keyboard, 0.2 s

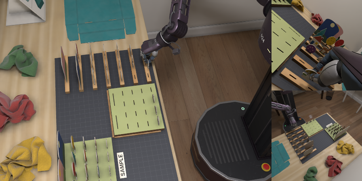R 50 1114 896, -8 100 -1, -99 -8 -10, 0, tips 13 32 104, 14 43 105, 6 37 58, -8 34 52, -18 33 47. Base. Camera 1206, 0 83 56, 100 0 0

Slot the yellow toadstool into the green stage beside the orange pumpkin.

> d4 r1 s40 e2
